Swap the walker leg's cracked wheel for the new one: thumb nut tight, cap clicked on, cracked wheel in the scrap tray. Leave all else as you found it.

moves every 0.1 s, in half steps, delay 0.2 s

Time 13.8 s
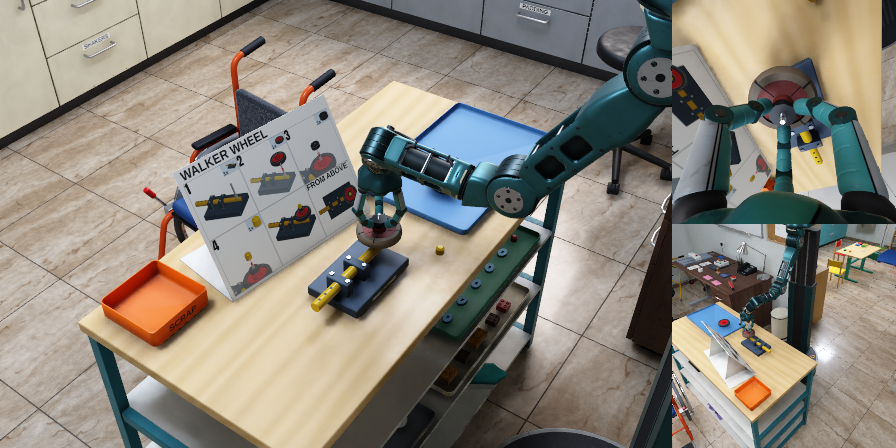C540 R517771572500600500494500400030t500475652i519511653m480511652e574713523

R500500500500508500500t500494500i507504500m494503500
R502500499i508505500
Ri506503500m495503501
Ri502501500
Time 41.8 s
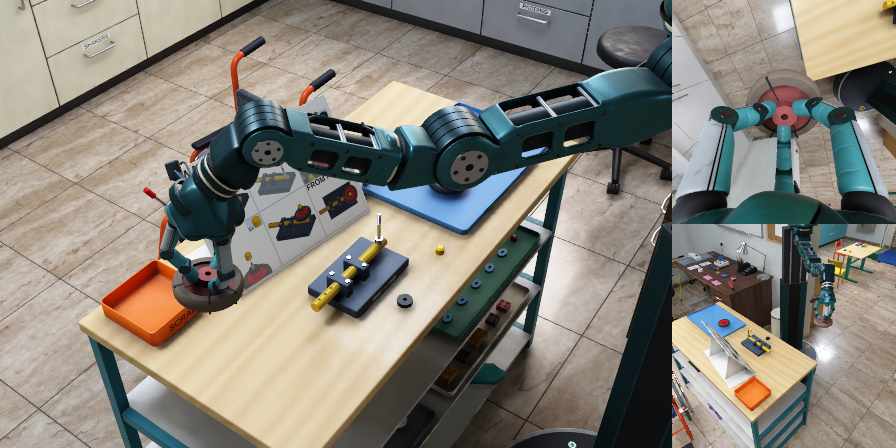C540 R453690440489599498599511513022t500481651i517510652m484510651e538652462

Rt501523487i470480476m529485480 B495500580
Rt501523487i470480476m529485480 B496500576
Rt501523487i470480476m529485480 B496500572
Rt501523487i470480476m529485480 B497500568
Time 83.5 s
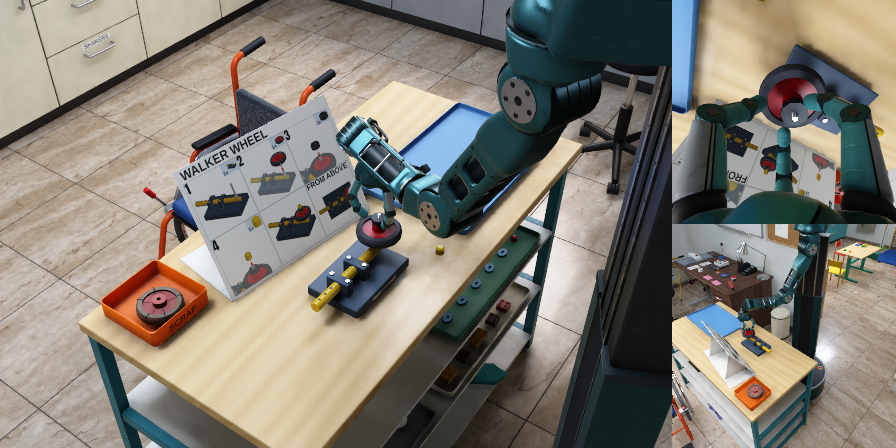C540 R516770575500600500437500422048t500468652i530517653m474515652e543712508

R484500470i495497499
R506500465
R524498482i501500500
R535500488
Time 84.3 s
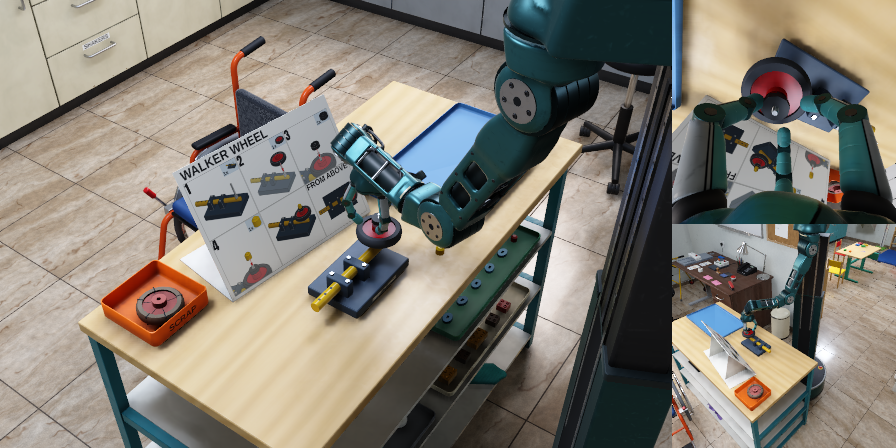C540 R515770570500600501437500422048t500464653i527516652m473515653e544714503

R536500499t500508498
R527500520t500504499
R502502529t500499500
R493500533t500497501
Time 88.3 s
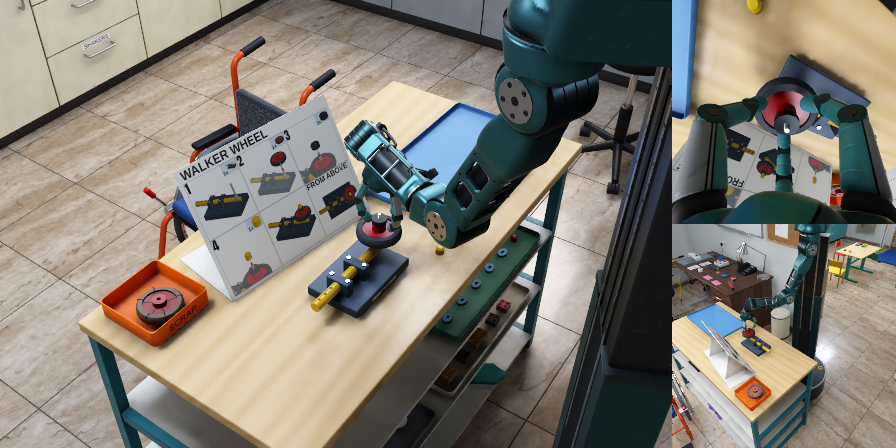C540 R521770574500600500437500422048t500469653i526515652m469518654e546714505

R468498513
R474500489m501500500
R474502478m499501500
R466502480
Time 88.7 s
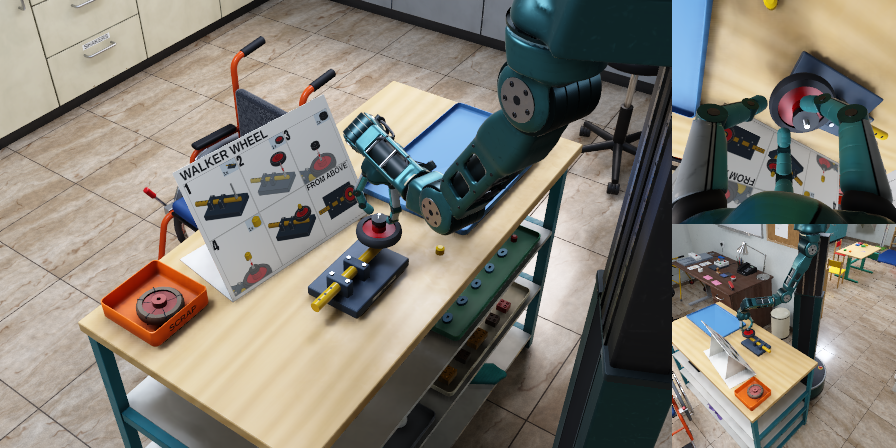C540 R520770579500600500437500422045t500469653i527515652m474515652e544711510

R462500493
R463498507
R470500496i495497499
R483500468i494497499
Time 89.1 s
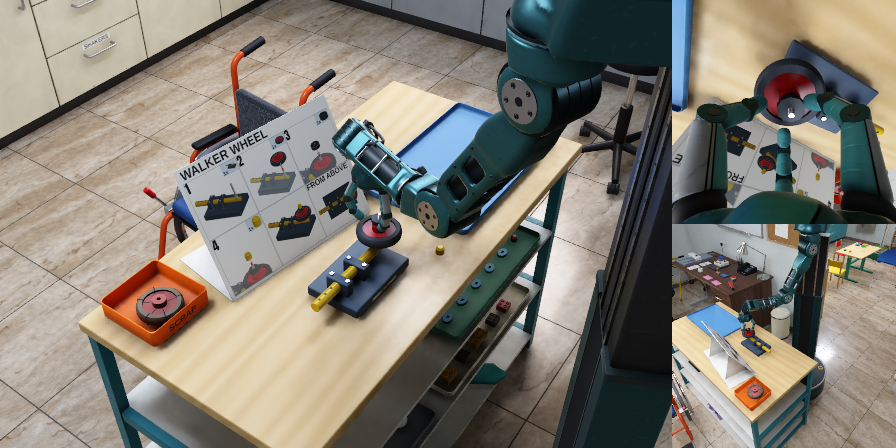C540 R515771575500600500437500422048t500469653i530517653m473516652e541711509

R506500465i497499500
R524500482i501500500
R535500488
R536502478
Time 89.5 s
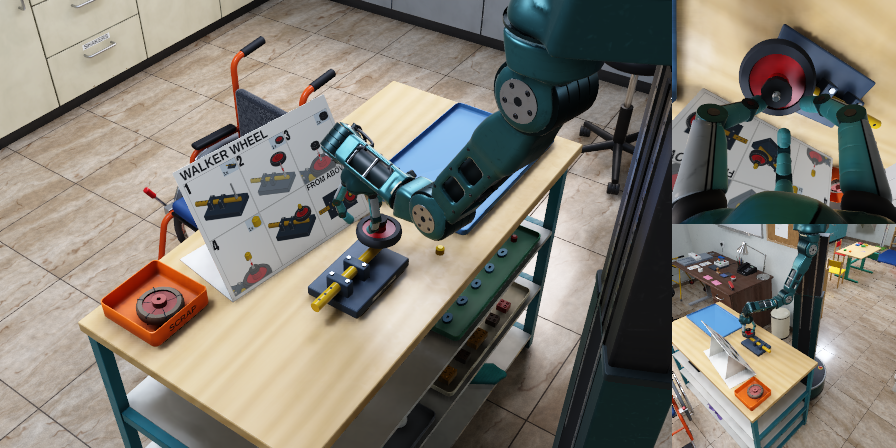C540 R510770571500600501437500422045t500468653i526515652m473516652e541712506

R527502470t500505499
R514502463t500506498
R513502473t500507498
R517500493t500508498
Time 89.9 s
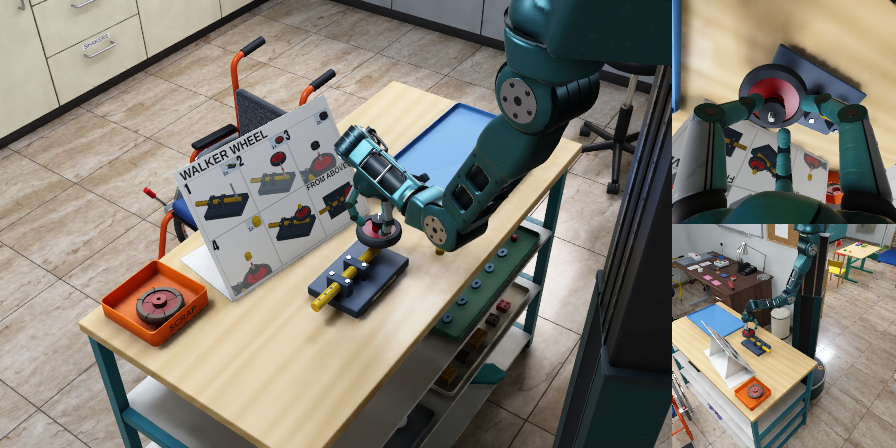C540 R515770569500600501437500422049t500464654i527516652m473516652e545715502

R514500504
R507502505t500500501
Rt500497501
hold
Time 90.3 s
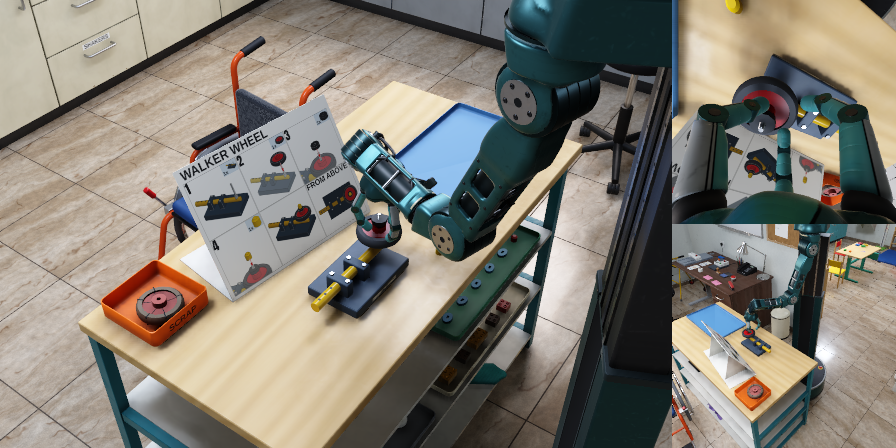C540 R519770565500600500437500422044t500472652i527516652m473516652e548716499

hold
R508498502
R518498508
R513500516
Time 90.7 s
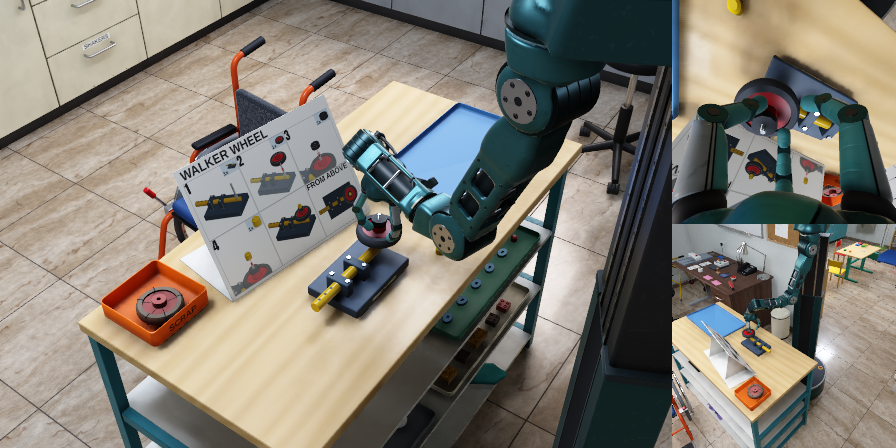C540 R519771566500600500437500422046t500469653i527516652m473516652e548716499

R497500524
R490498533
R499498539m502499500
R513500536m504498500
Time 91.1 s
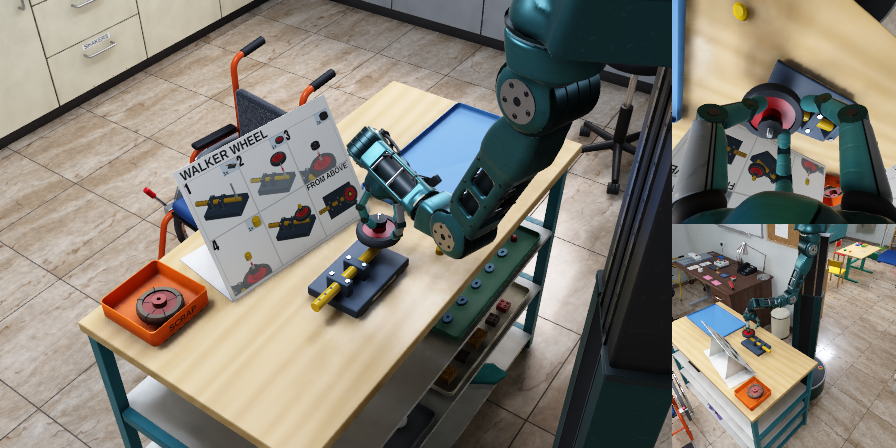C540 R521770568500600499437500422048t500469653i527516652m471517652e548716501

R523500531m505497500
R508500527m507496499
R479500529m508495498
R468500513
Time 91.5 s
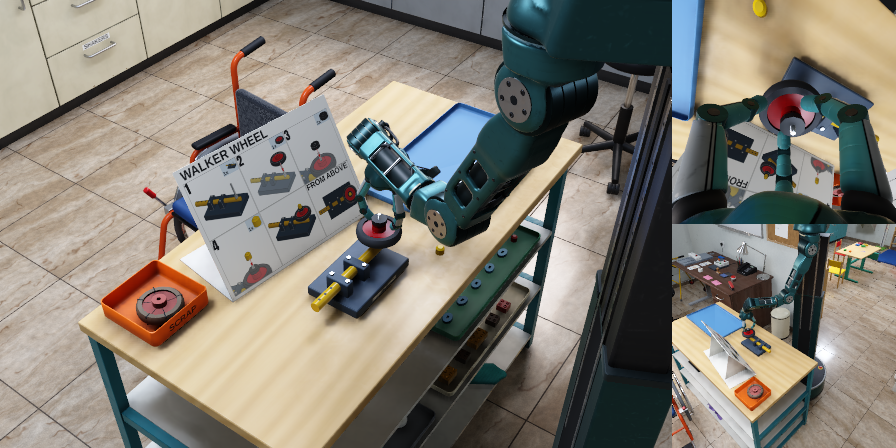C540 R521770575500600500437500422050t500469653i527516652m468518653e547714506

R474500489m500500499
R474500478m498501501
R467500481
R463500495i497498500
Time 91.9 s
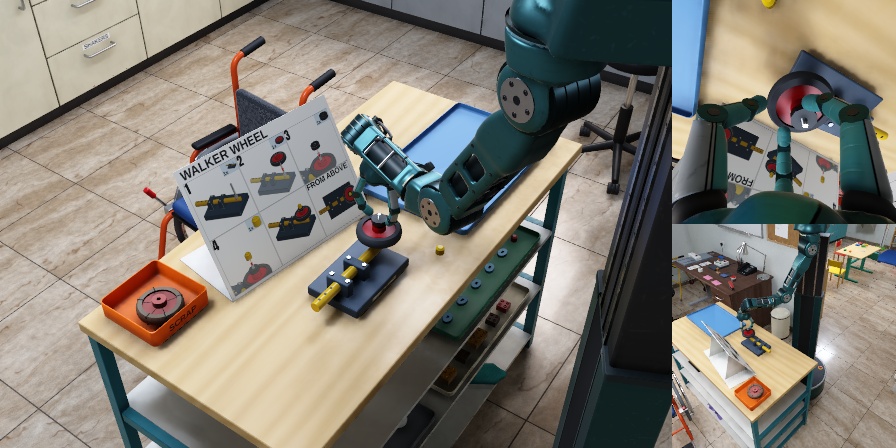C540 R519770578501600500437500422046t500469653i529517653m475514652e544711509

R463500507i495497499
R471500493
R483498468i493496498
R504500466i496498499
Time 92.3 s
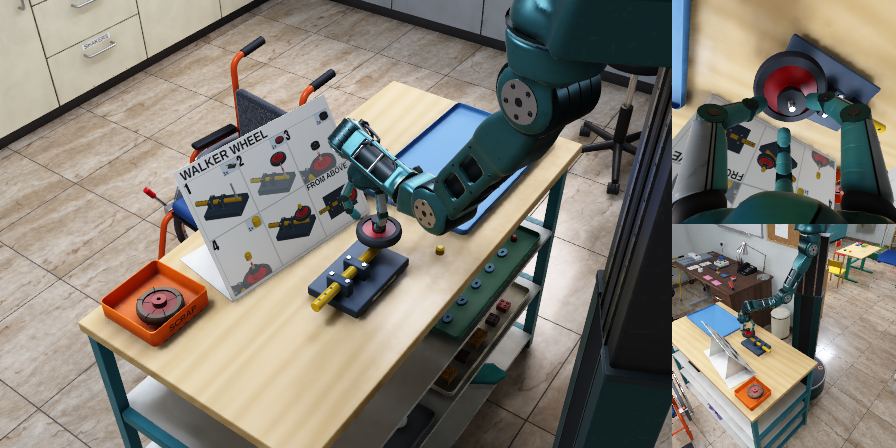C540 R513771575501600500437500422049t500469653i531518654m473515653e540710510

R522500481i501500500
R534500486
R534502479t500503499
R525502471t500505498
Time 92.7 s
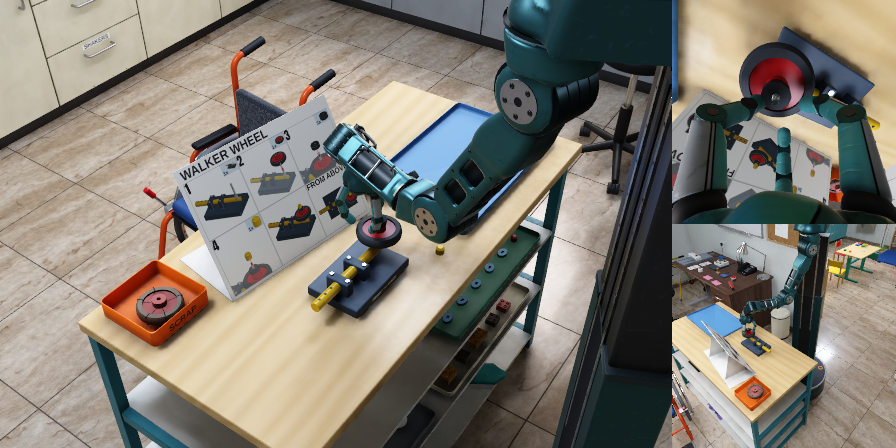C540 R510770571500600501437501422046t500467653i525515652m473516653e542712506

R515502465t500506498
R522502477t500508498
R536500499t500508498
R527500520
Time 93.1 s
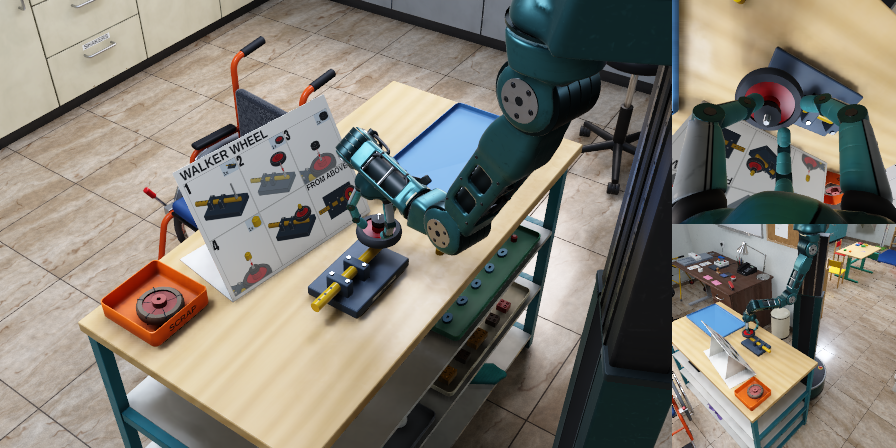C540 R517770567500600501437500422048t500464653i527515652m473516653e546715501

R504502528t500499500
R493500533t500497501
R500500538m501499499
R512500535
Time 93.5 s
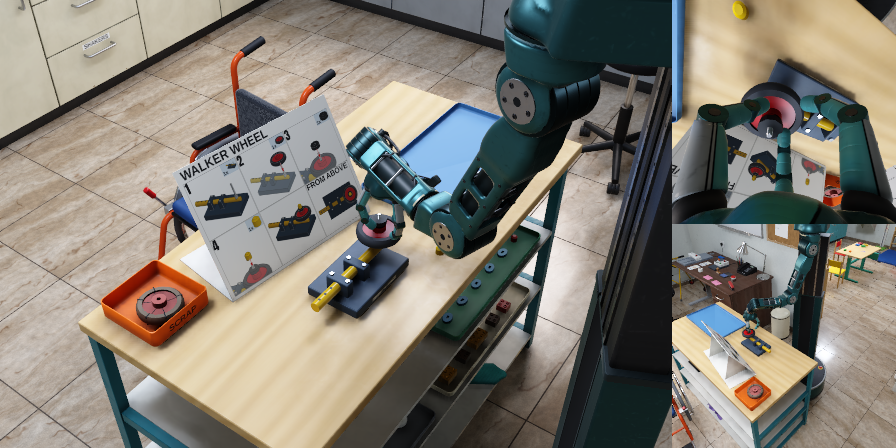C540 R521771568500600500437500422045t500472651i527515652m472516653e548716501

R522500529m505497498
R516500521m507496498
R498500517m507496498
R490500510m507496498
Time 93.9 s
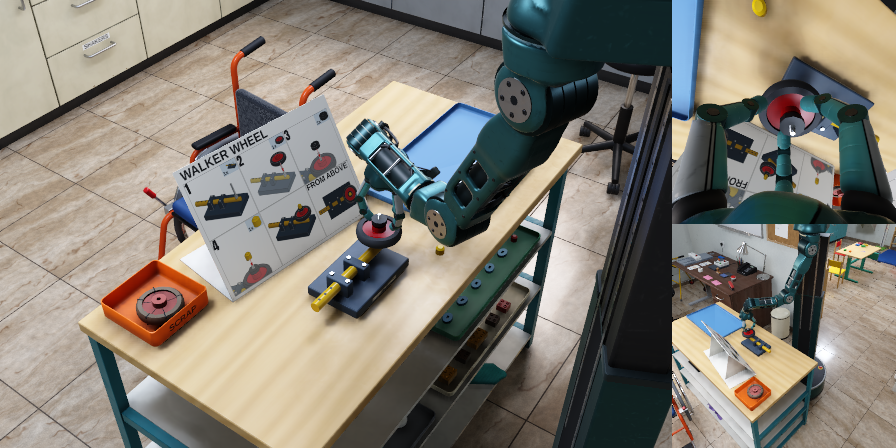C540 R522771575500600500437500422049t500469652i527515652m469518653e547714506

R491498505m502499499
Rm499501500
Rm498501501
Rm498501501
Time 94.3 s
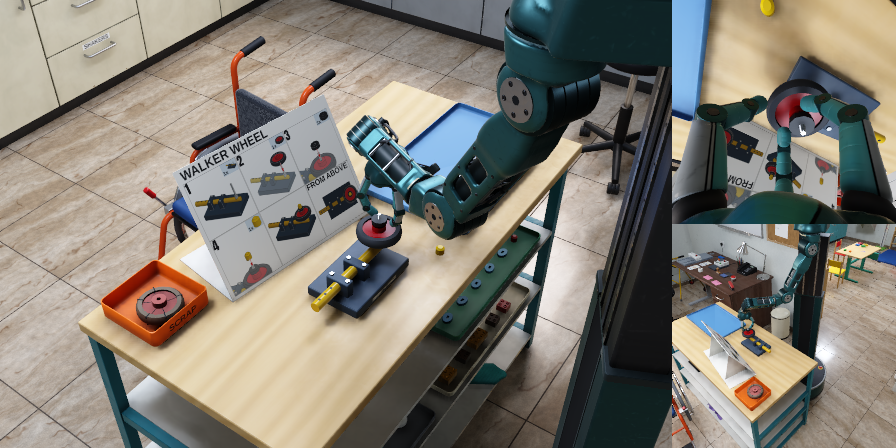C540 R521771578500600500437500422044t500469652i527515652m475514651e545712508

R489500483
R471500463500498500500
R473500467500476500500
R487500484500446500500
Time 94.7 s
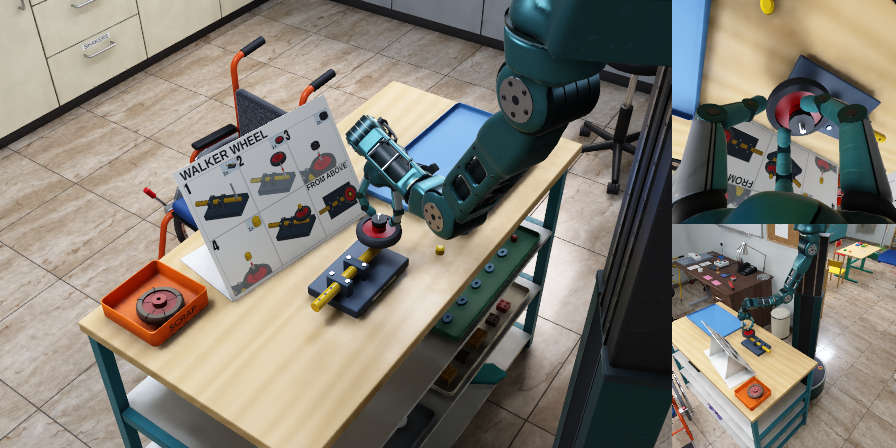C540 R520771577500600500437500422045t500469652i527515652m473515652e545713508

R498500496498428501500
R503500501498422501500t500501500i499500500m501500500
R504500503501422502500t500504500i496498500m504498500
R501500502501424502500
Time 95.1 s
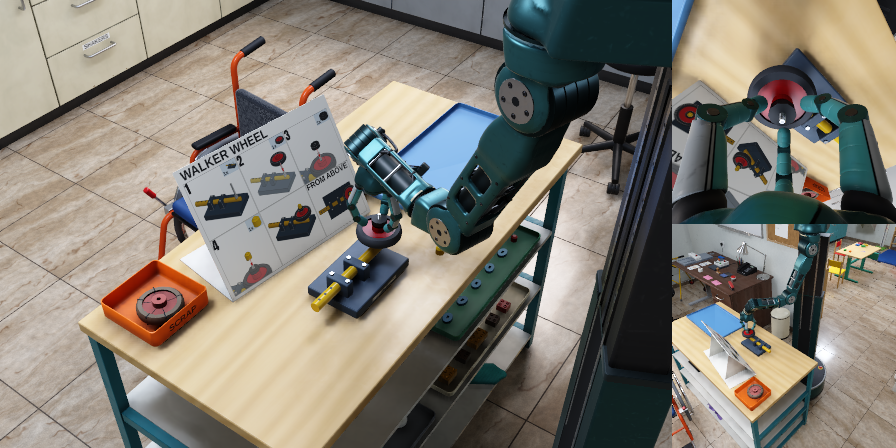C540 R516771572500600499466500406045t500469652i527515652m473515652e548716502

R500500500502446499500t500504500i496498500m504498500
R500500500502476499500t500504500i496498500m504498500
Rt500504500i496498500m504498500
Rt500504500i496498500m504498500
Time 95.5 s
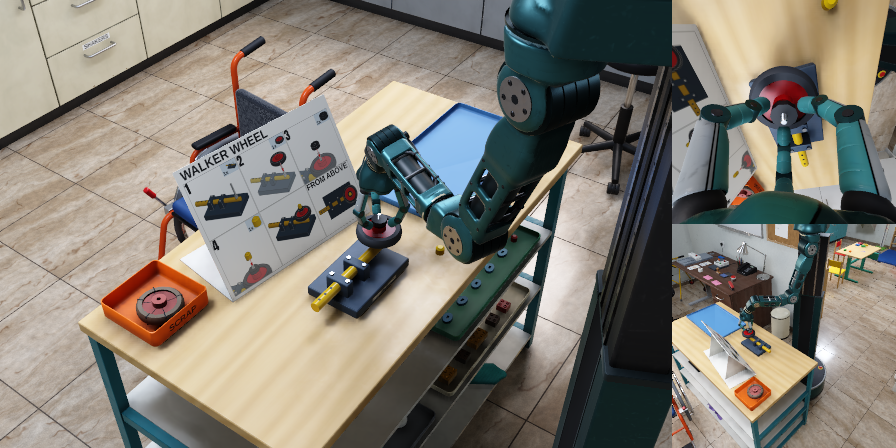C540 R517770572500600500518500402037t500473652i523513652m477513652e553717498

Rt500505500i499499500m504498500
R502500499498530501500t500499500i501500500m504498500
R501500497498568501500t500506497i491495496m508496496
R499502498500590500500t500516492i480488489m519489489
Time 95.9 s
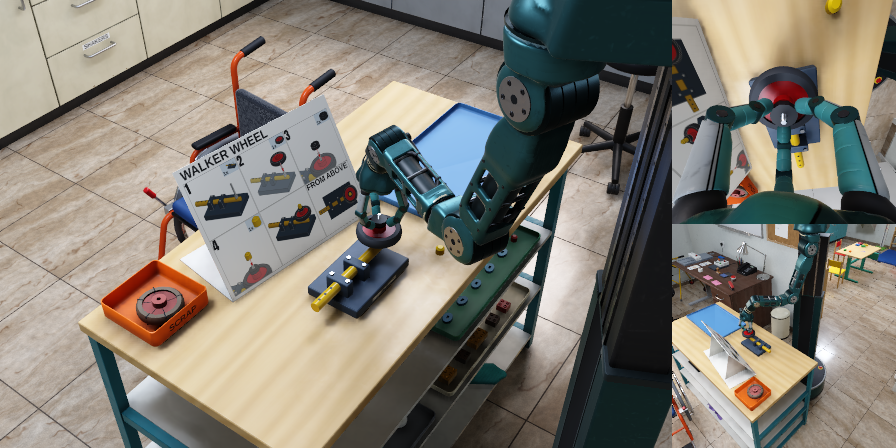C540 R517771572500600500520500402030t500477653i521512653m480511653e553718498

R498500501502594499500t500524489i473485484m526485483
R501498502502596499500t500523489i477487486m524486484
R501498502500596500500t500526486i474485483m527484481
R501498502499596498500t500529484i471483479m531482477
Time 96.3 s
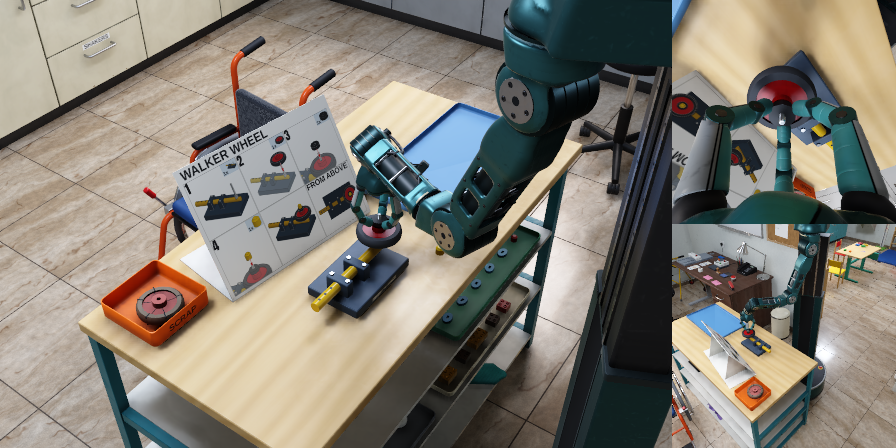C540 R517771572499600500470500404026t500476652i517510651m482510652e548716502

R503500501497596499500t500531482i467481475m533480474
R501498497498570501500i465479473m534480474
R497498499500532500500t500526485m536479473
Ri467481474m538478471
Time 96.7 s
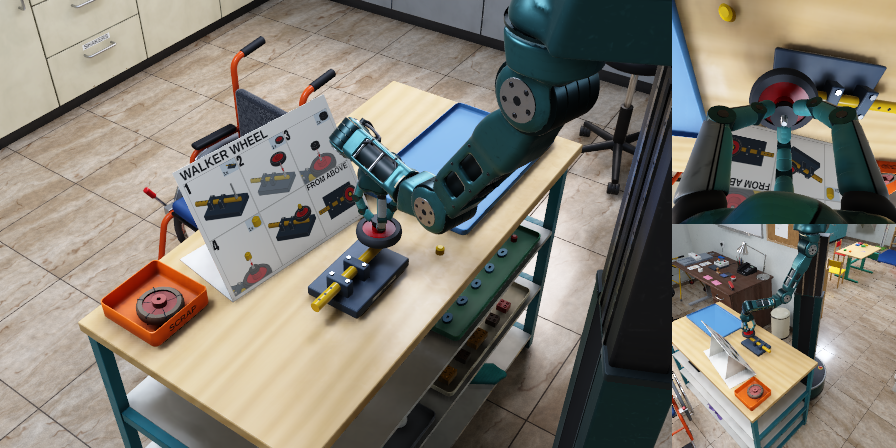C540 R517771572500600500416500446025t500479651i518510651m482511651e540710511

hold
Rt500523487i470483478m535479475
Rt500511495i485492492m518489492
R496498505501500502500t500499500i499500500m500500501
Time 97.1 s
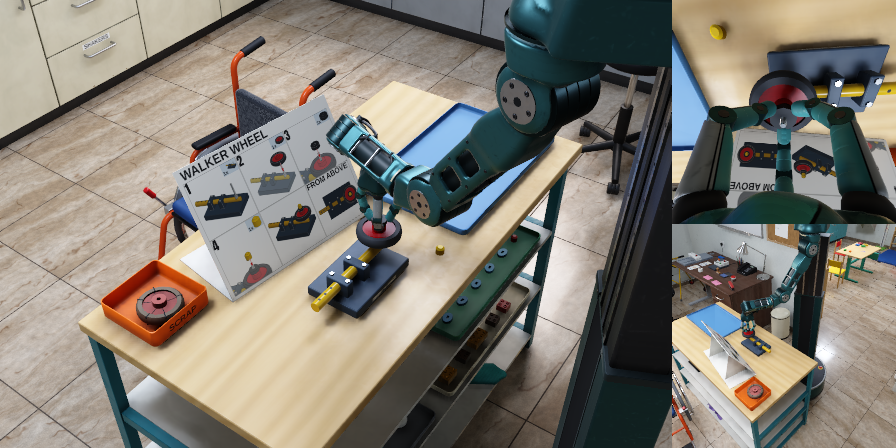C540 R517771572501600500406501465025t500481650i516509651m479512652e539708512

Rt500499500i501500500
Rt500499500i501500500m499501500
R496502502498502501500t500499499i501500499m498501499
Rt500497499i502501499m497502499
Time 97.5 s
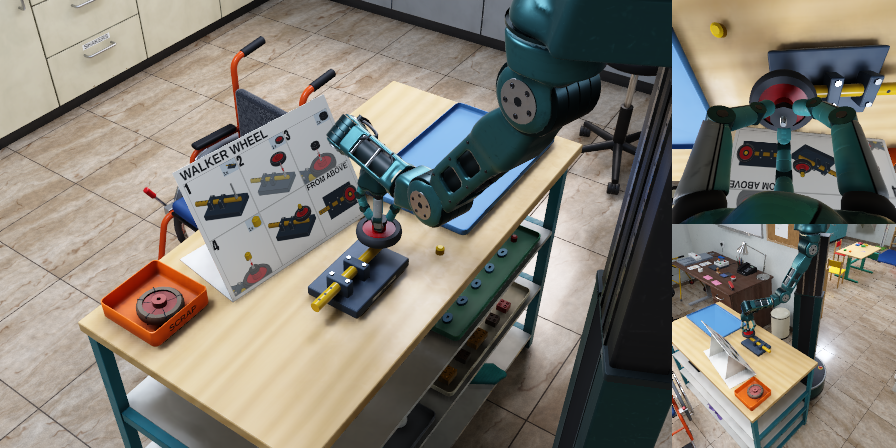C540 R517771572500600501407500464028t500479651i518510652m478513653e539709512

R498500501t500492501i507504500m495503500
R498492501t500491501i508505500m496502500
R499476498t500494502i506503501m498501500
R502460499t500503501i497499501m505497500
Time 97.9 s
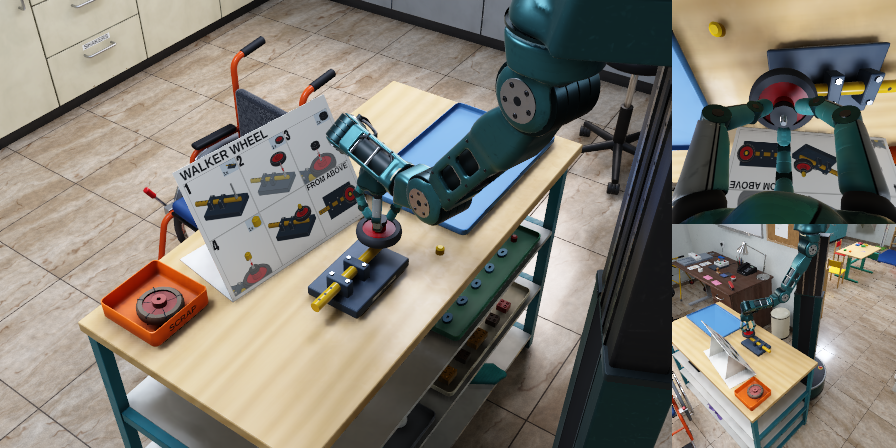C540 R517771572500600500406500465036t500475651i522513651m475515653e539708513

R504450500t500504501i497498501m505497500
R513456502t500505500i496498500m505497500
R525476505t500503499i496498499m504498499
R542502507t500511496i486492494m513492494
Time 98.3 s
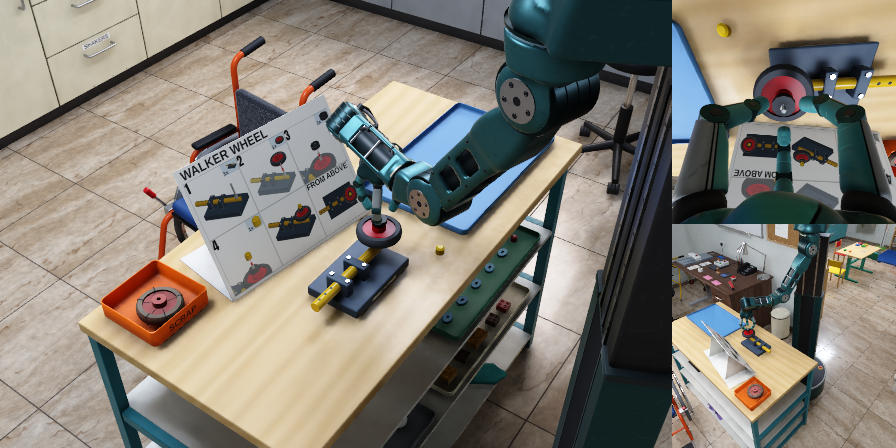C540 R517763572500600500406500465039t500472653i525514653m476514653e539708513

R560526511t500502499i498499499m502499499
R575542512t500507498i492495497m509495496
R582550513500502500500t500496502i505503503m494504503
R582556513
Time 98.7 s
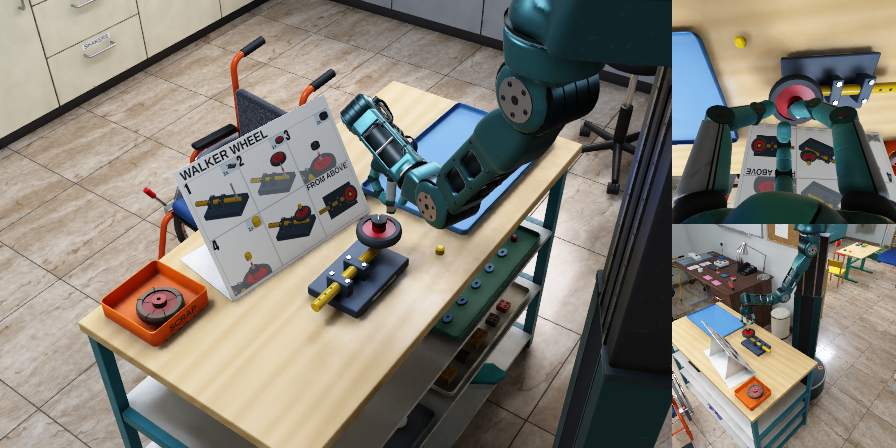C540 R526762574500600500406500465020t500480650i516509649m485509650e544710512

R578562514
R567566511t500498501
R552570508
R532564505
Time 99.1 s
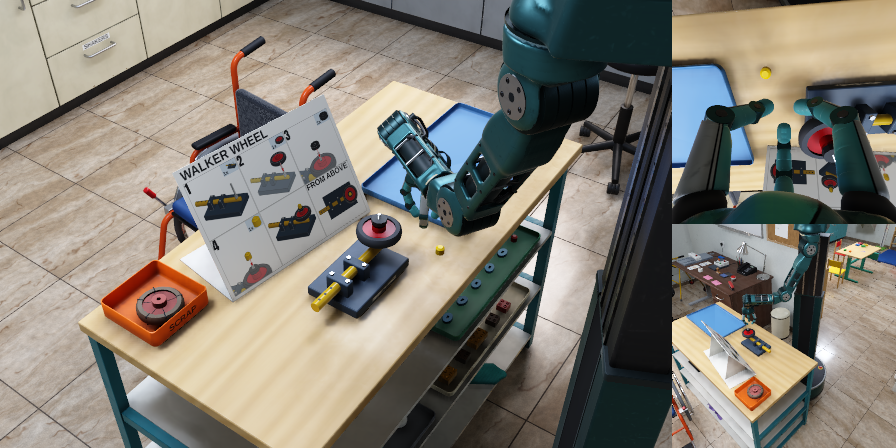C540 R544774577499600499406499466030t500477652i520511652m480512652e552713510

R515548503
R505530502
R500516500
R500506500
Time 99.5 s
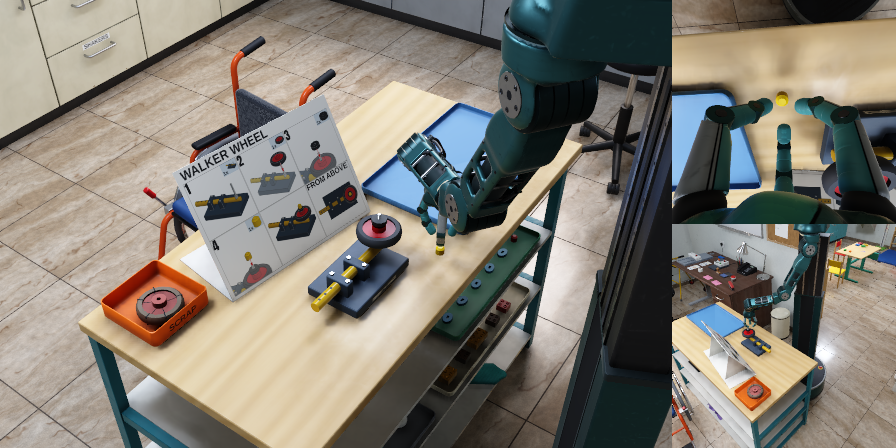C540 R551787578499600499406499466031t500476653i520512652m479512652e555713512

R500502500
hold
hold
R498514501
R497530504t500503500i498499500m502499500
